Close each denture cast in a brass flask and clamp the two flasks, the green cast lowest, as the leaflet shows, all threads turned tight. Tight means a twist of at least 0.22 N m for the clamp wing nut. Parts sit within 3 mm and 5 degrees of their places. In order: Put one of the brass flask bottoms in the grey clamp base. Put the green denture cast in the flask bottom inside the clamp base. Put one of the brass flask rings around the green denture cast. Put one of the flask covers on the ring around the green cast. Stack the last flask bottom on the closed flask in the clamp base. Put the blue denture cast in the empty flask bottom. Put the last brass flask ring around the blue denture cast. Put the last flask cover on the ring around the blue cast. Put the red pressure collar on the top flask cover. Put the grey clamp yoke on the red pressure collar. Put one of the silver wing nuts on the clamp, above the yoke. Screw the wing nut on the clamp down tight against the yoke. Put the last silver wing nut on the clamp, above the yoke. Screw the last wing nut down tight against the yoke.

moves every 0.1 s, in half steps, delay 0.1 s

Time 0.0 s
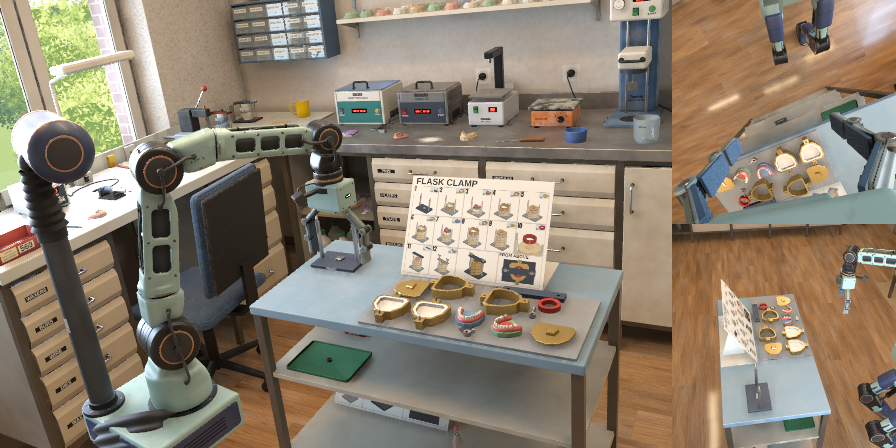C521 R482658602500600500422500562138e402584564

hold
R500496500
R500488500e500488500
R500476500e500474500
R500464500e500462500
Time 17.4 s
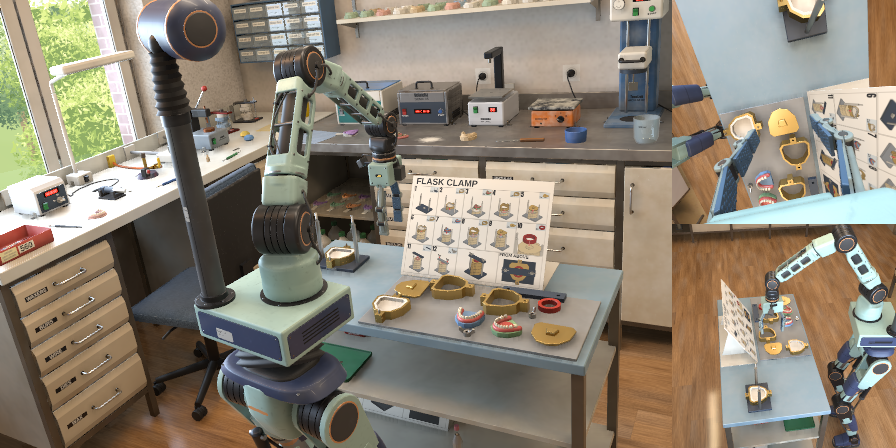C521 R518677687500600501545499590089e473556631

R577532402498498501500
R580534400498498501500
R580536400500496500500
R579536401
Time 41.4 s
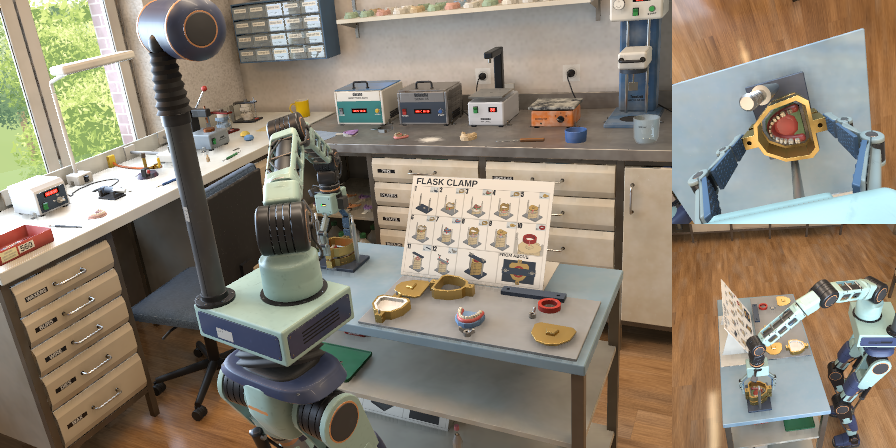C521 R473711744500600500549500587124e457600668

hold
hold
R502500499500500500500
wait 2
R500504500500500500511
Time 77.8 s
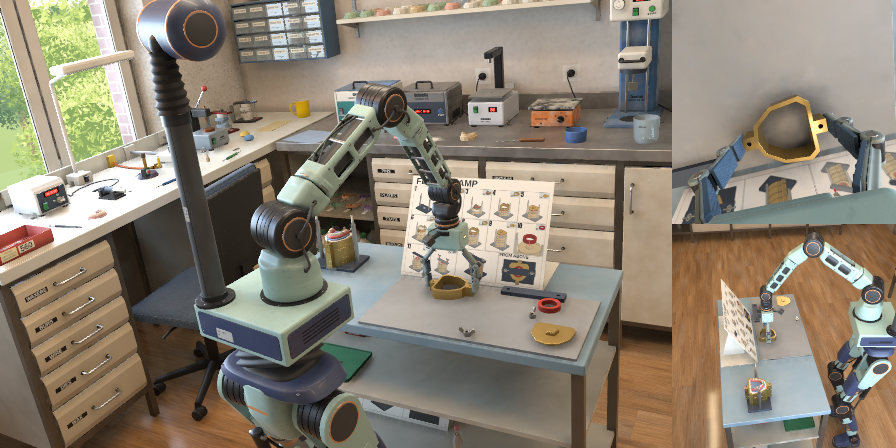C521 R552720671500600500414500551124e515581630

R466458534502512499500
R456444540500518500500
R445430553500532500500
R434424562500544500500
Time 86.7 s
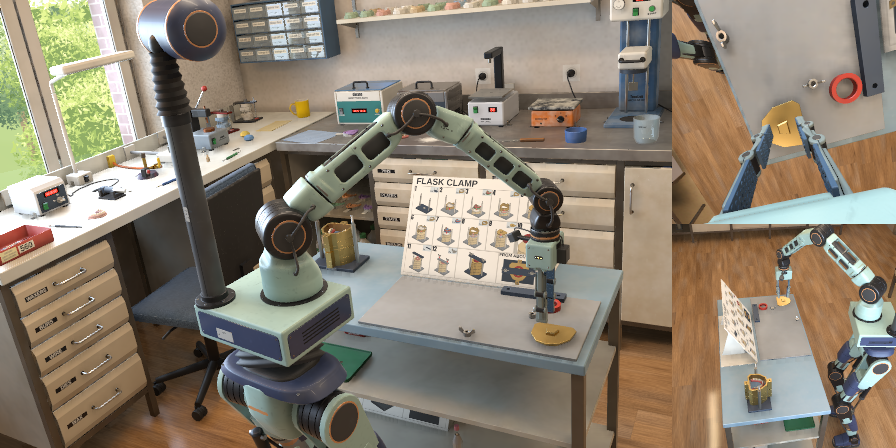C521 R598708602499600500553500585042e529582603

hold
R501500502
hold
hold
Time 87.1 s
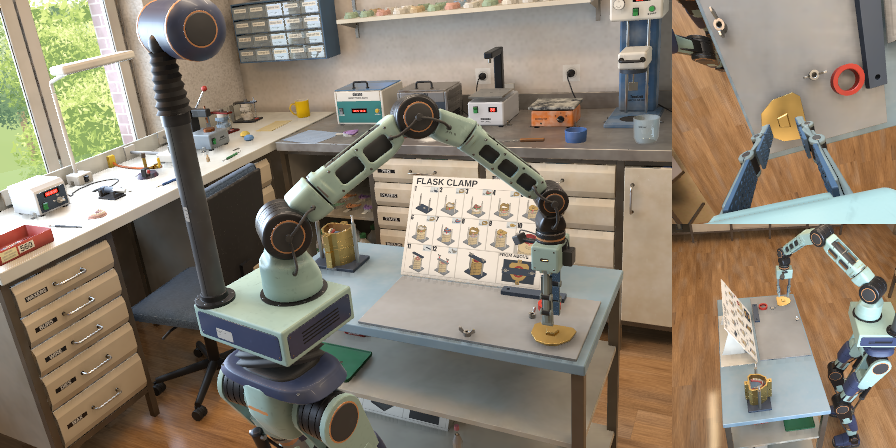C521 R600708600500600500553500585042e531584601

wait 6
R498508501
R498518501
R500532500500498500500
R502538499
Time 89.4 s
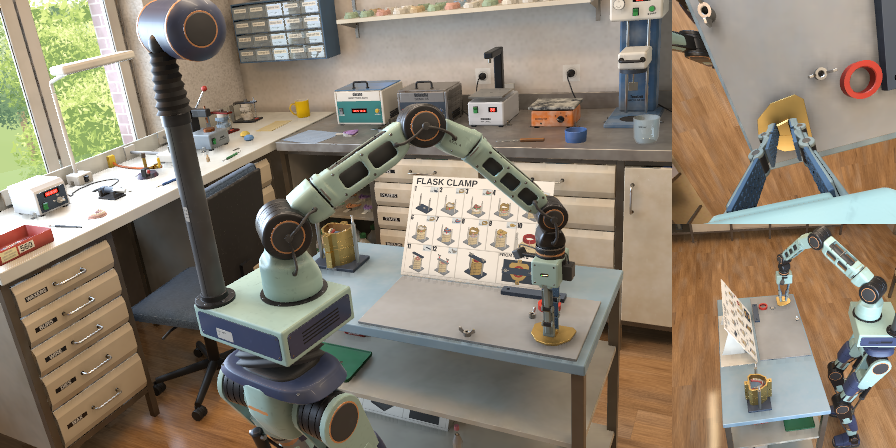C521 R600717600500600500552500585022e534589601

hold
R499484503
R495466507
R481438523
R460418542
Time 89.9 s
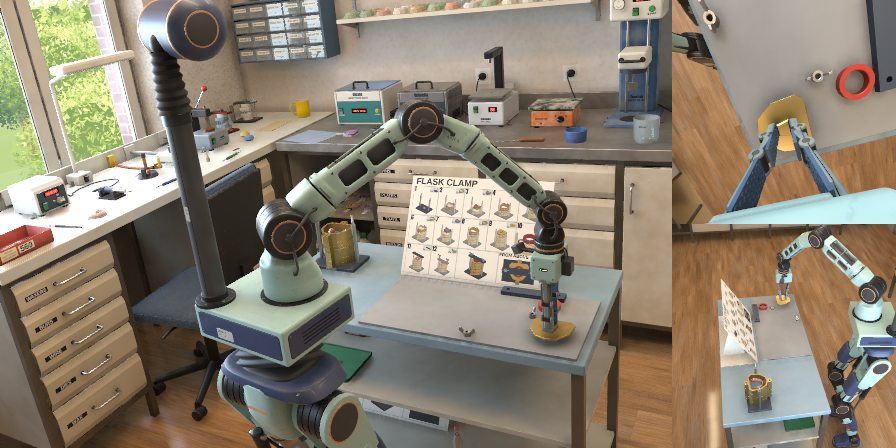C521 R599713602500600500552500585022e532587602

R443414566
R429424581
R421436590
R417444592
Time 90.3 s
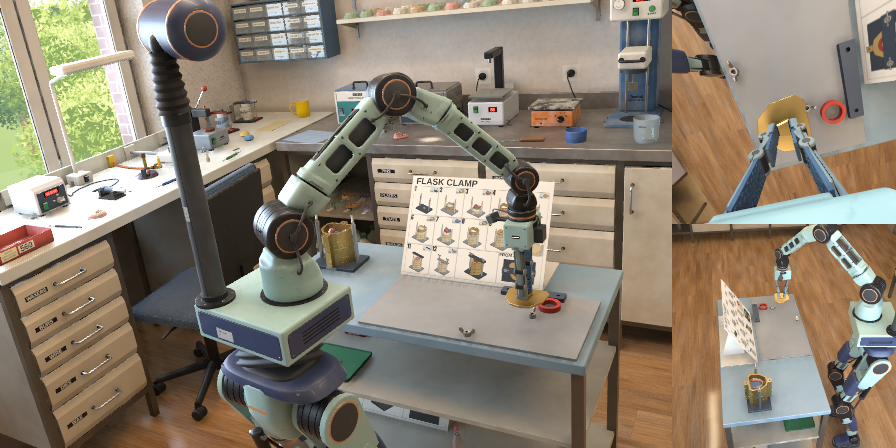C521 R586697616500600500552500585022e520572608

R416452593500498500500
R414458594
R413462597
R415464596
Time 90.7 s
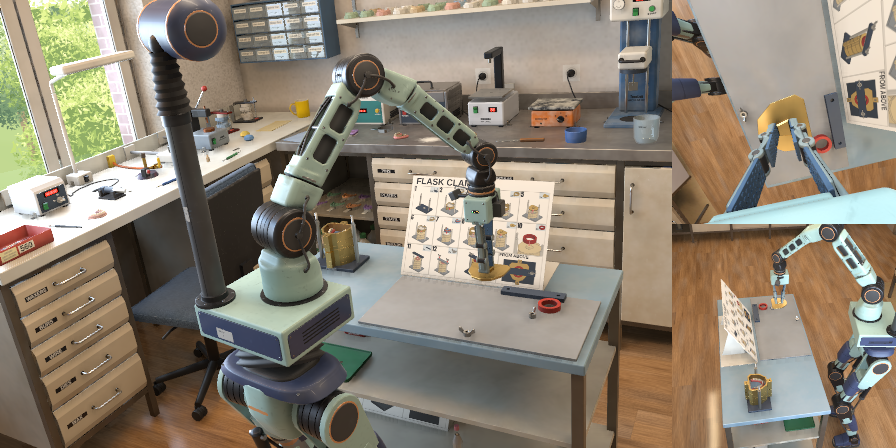C521 R568687637501600500552500586022e504562616

R415466596
R415468596
R415472596
R415472596
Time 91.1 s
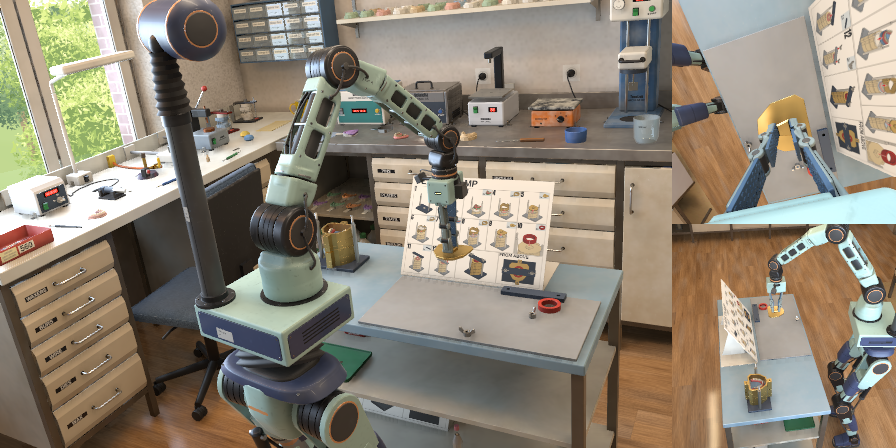C521 R549681658501600500552500586022e491557621

R414474599500498500500
R416476598e465498520
R412478598e468502521
R415478596e465506527
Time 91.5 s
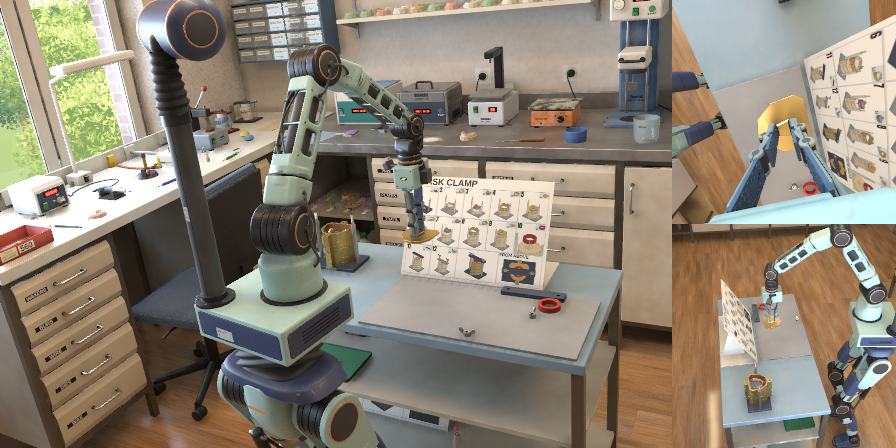C521 R530676680501600499551500586022e481556626

R413480600503498501500
R414482599
R414484599
R415486596
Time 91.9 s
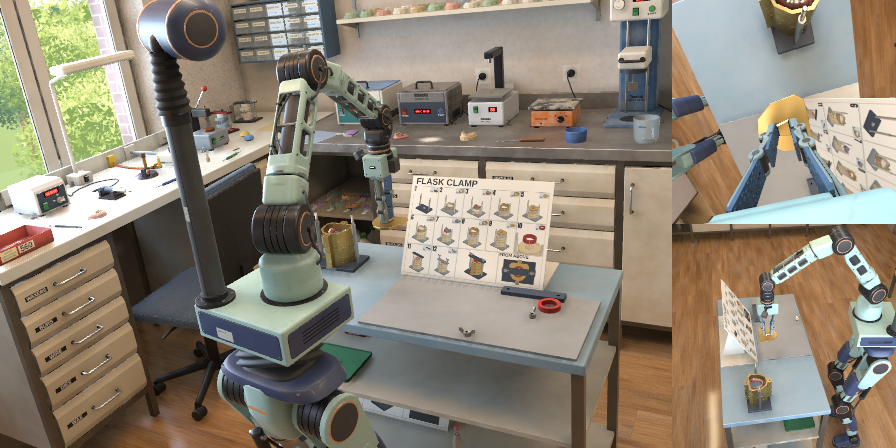C521 R511672701501600499550500586022e474558634

R413488597
R413490597502498499500
R413492600
R413494600
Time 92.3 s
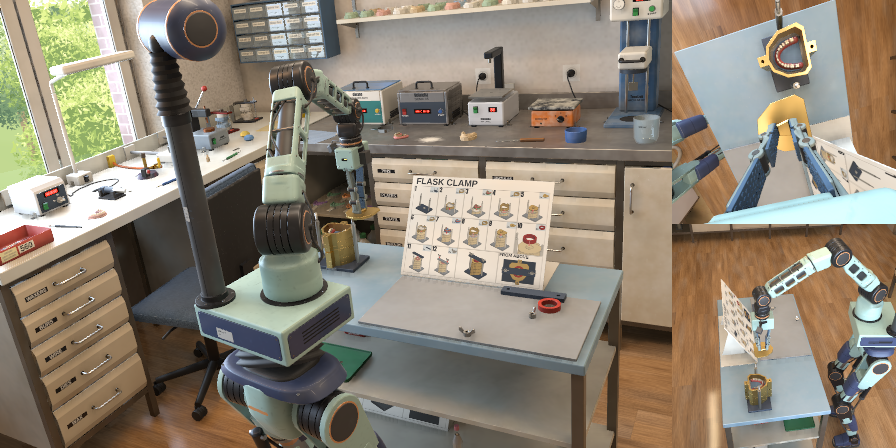C521 R492671723501600499550500587022e467565644

R419496591
R429496581
R450496557
R470496536
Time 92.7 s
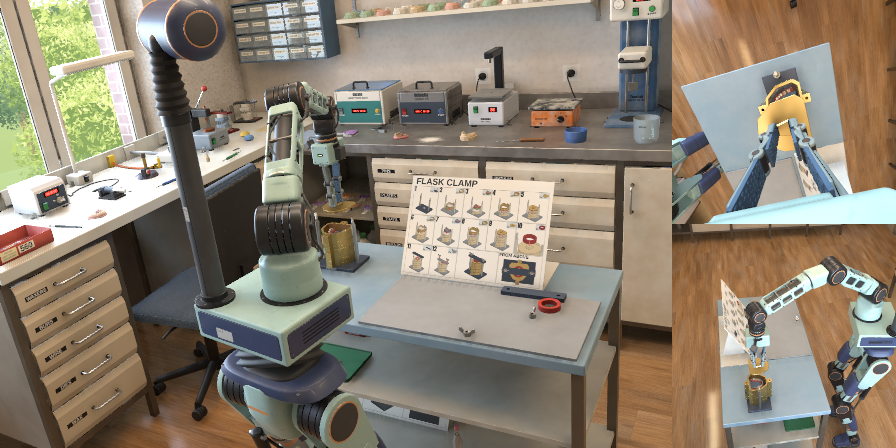C521 R475671741501600499550500587022e460578656

R489496516
hold
hold
hold
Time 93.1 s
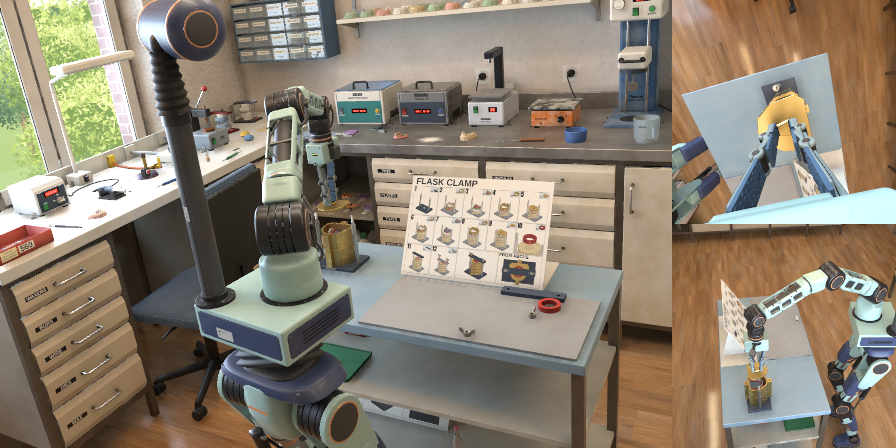C521 R472671745501600500550500587022e459583659

hold
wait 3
R502506499
R502520499
R502542499
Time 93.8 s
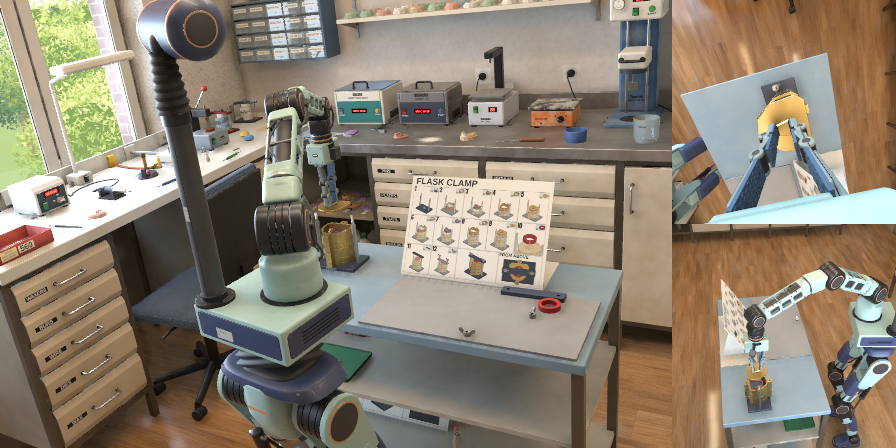C521 R473672745501600500550499587022e459583659

R501558497
R499558498
R500544500500498500500
R500528500
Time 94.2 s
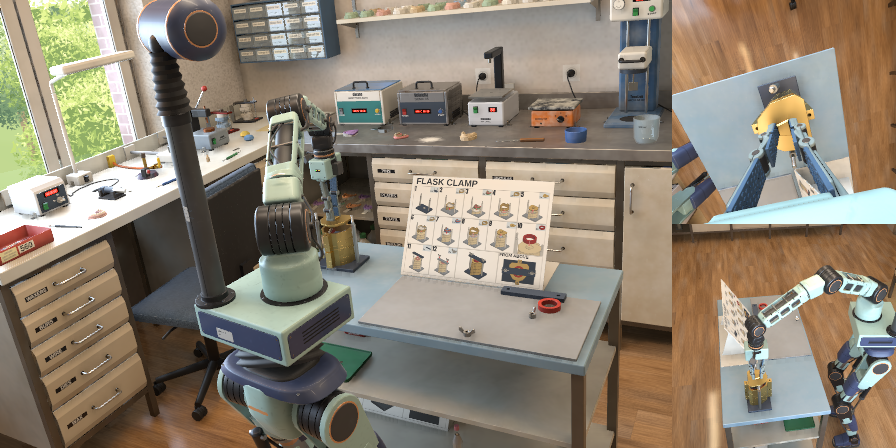C521 R473685745501600500550500587022e459586662

R501518497500500500500
R499514498
R500510500
R500504500
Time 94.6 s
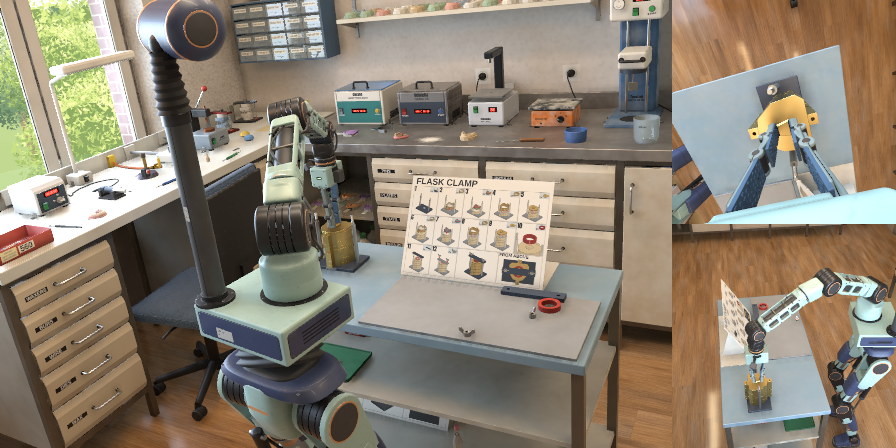C521 R473690744501600500549500587022e459589663

hold
hold
R500506500500500500512
hold
hold
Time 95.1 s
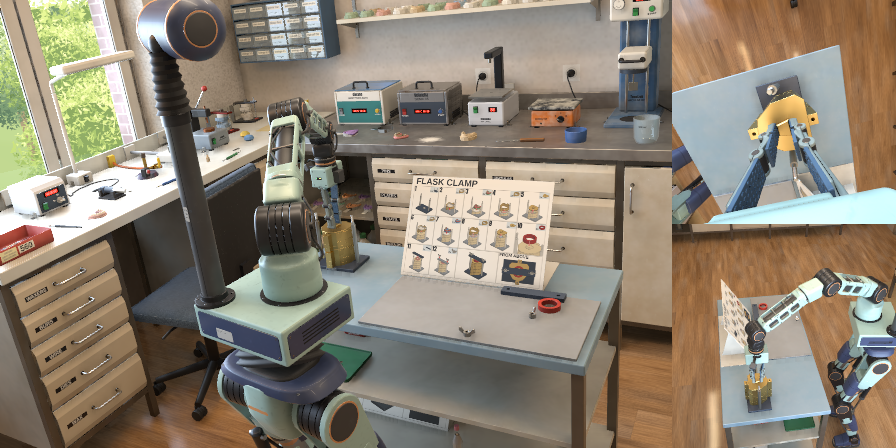C521 R473690744501600500549500587024e459589663

hold
hold
hold
R501488497
R504468495
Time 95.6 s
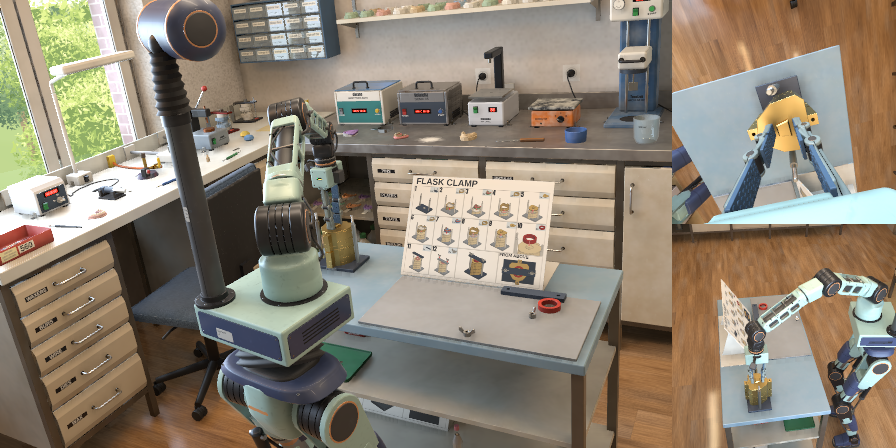C521 R473690745501600500549500587034e459589663

R517442485500496500500
R535428473500492500538
R559434451500486500500
R582454434498478501500
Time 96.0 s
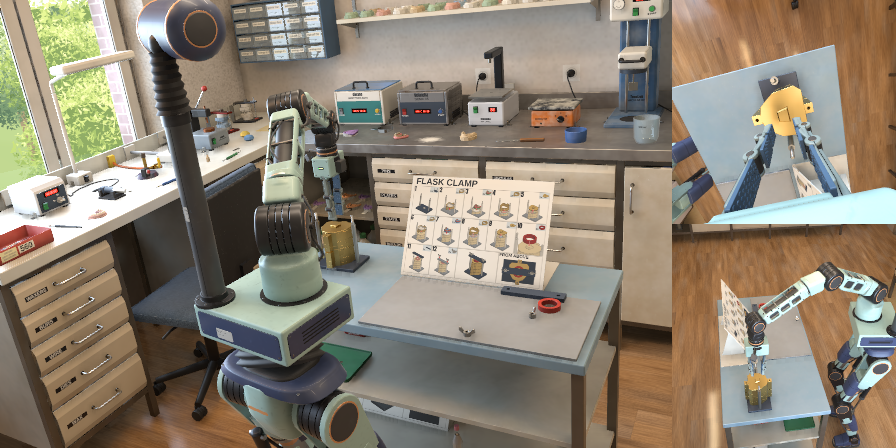C521 R477679741501600500547499588035e461582659

R597482420498472501500
R600502418498468501500
R602518417500466500500
R600526418500468500500
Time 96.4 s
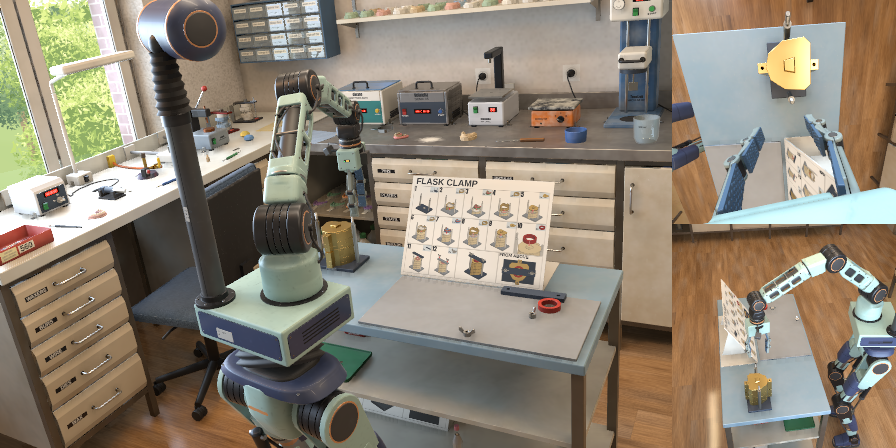C521 R496674725500600500528500596072e470570648

R600534418497468499500
R598538422497466499500
R598542422500466500500
R596540423500466500500
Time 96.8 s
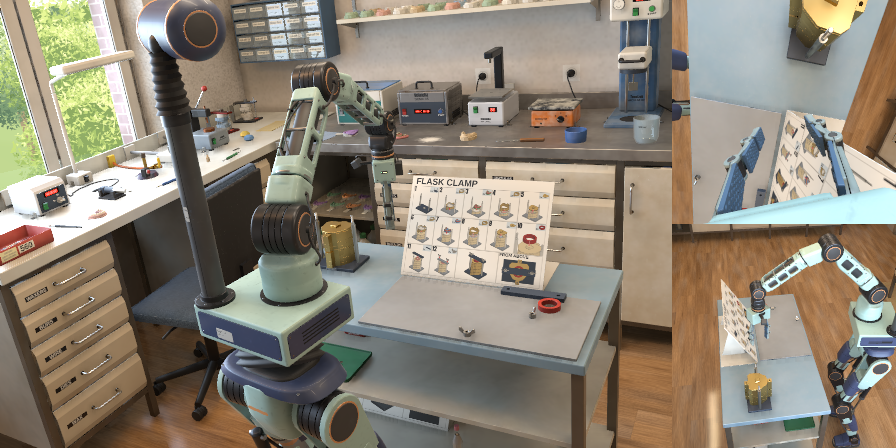C521 R518681708500600500503500600072e482566641

R597540420500466500500
R599540419500466500500
R597538420500466500500
R598536422499468498500
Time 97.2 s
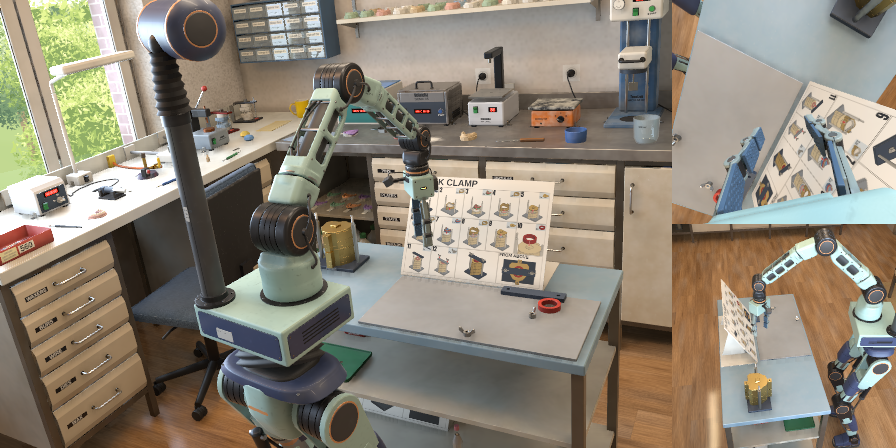C521 R540690690500600500478500598072e495568635

R600534421499466498500
R600534421500466500500
R599532419500468500500
R599530419500466500500
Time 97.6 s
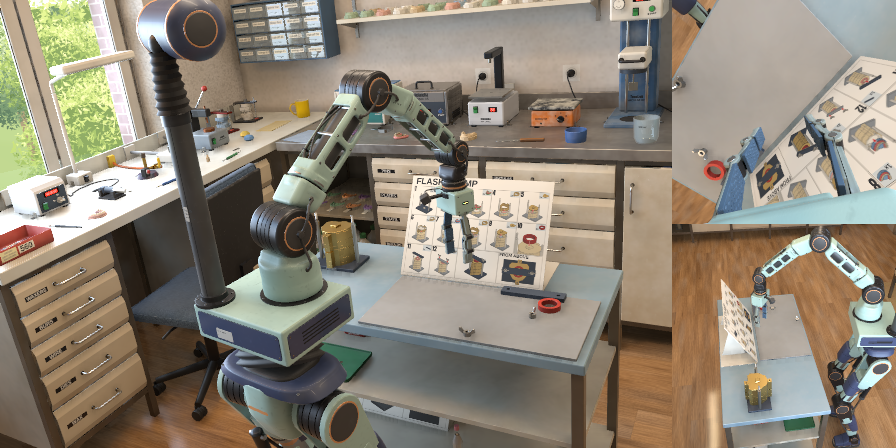C521 R561698673500600500454500589072e509573627

R600528418500466500500e566538447
R602526417502466499500
R601524420502470499500
R601522420499474498500
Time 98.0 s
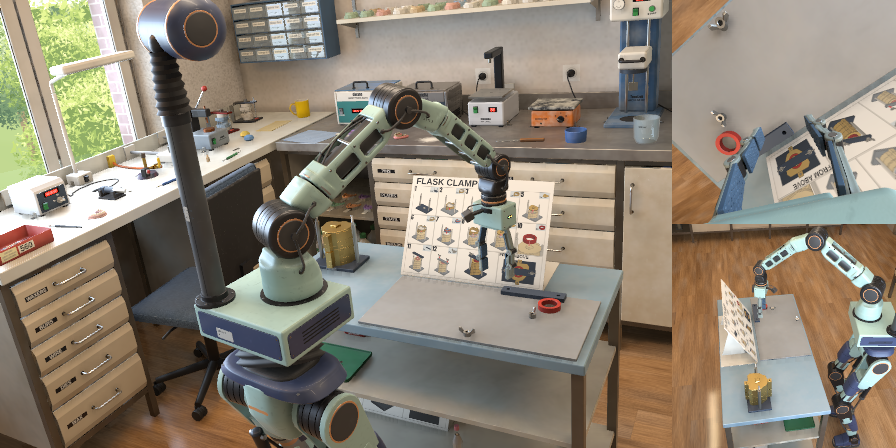C521 R583704655499600500433499574072e524582616

R594518427499480498500
R580514435501488497500
R558510452501494497500
R537506472
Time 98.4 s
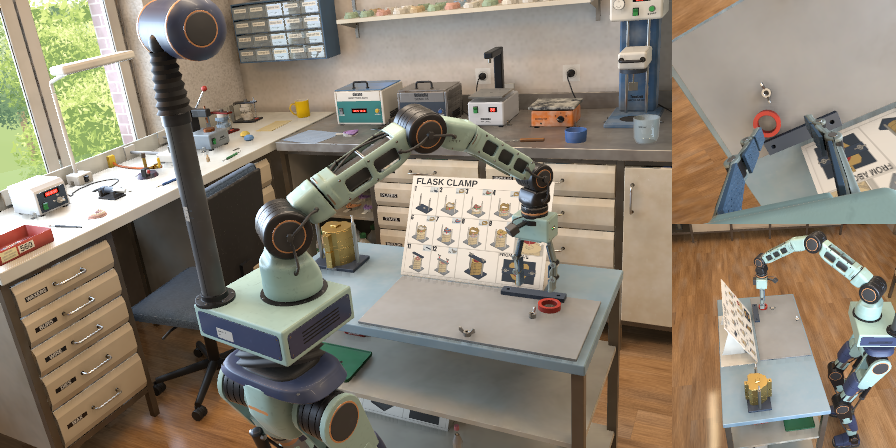C521 R603708639500600500423499563072e534593607

R516502488
R505500497
hold
hold
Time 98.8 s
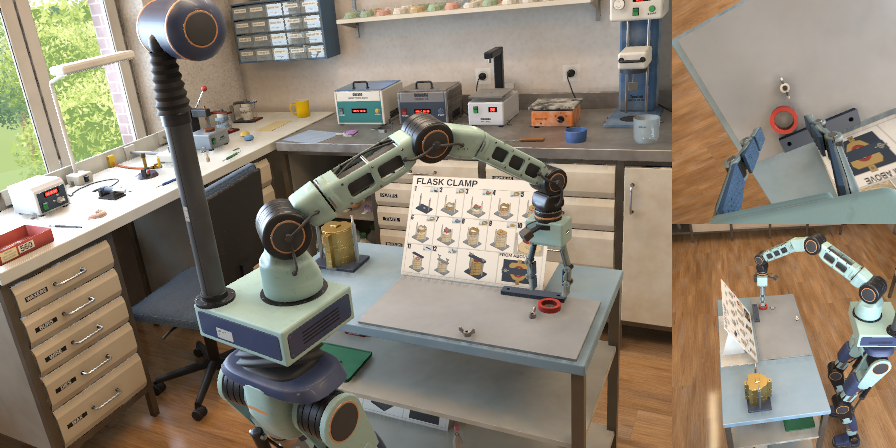C521 R608709634500600500422500563072e536597605

hold
hold
hold
R500510500
R500522500
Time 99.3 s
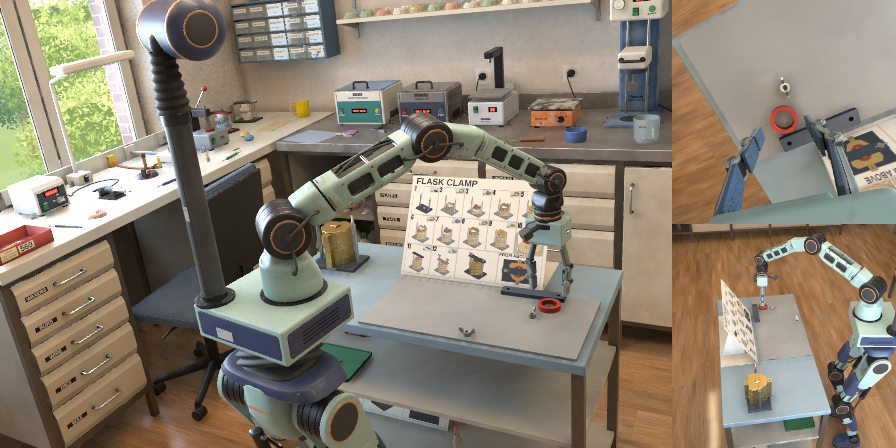C521 R608709635501600500422500563072e536597605

R499536498
R497542499
R500538500
R501526502
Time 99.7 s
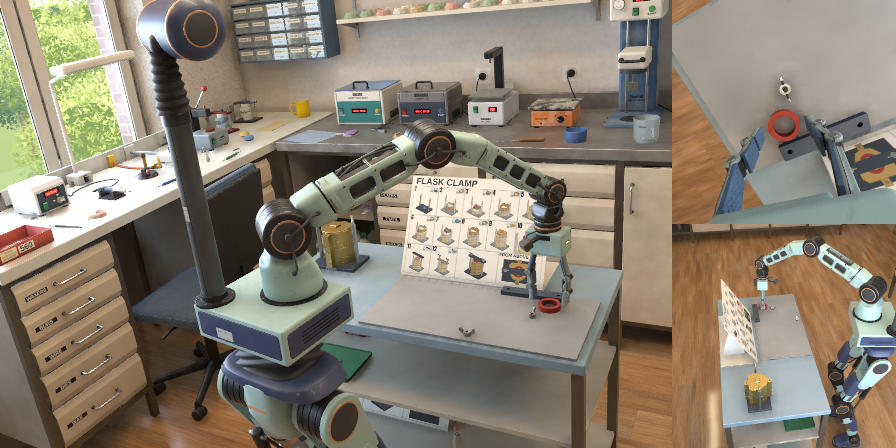C521 R608716635500600500422500563072e538601606

R500514500
hold
hold
hold
R500500500500500500474
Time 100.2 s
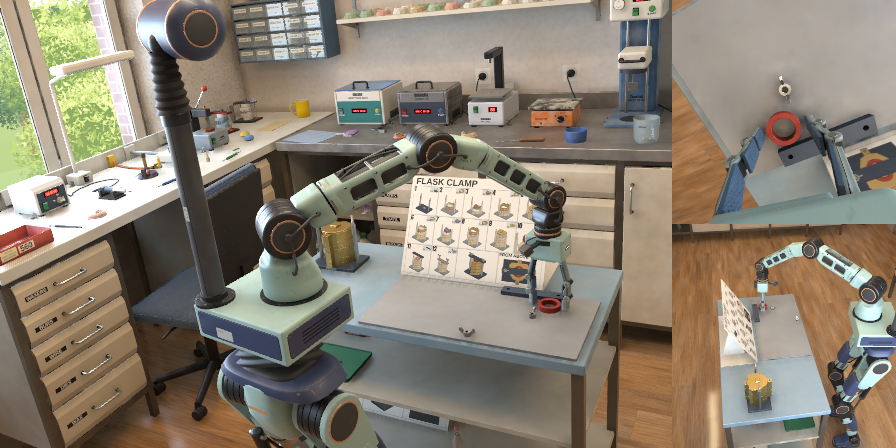C521 R608719635500600500422500563072e538603606

hold
hold
hold
hold
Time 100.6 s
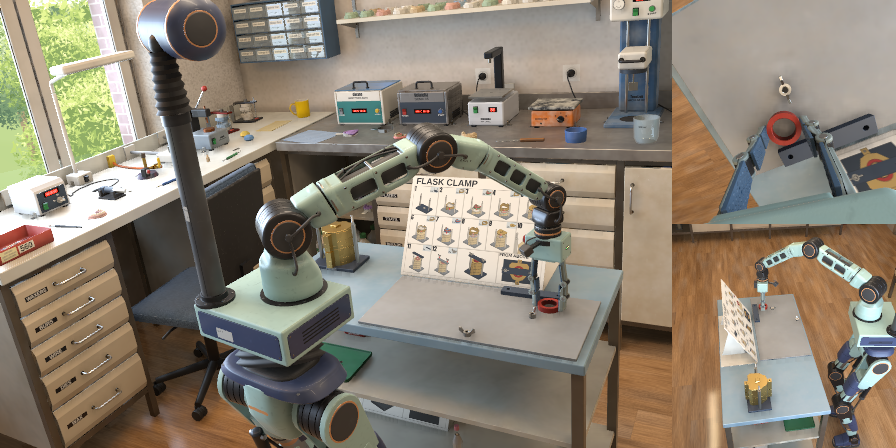C521 R608719634500600500422500563055e538603606

hold
hold
hold
R500484500
R498466504
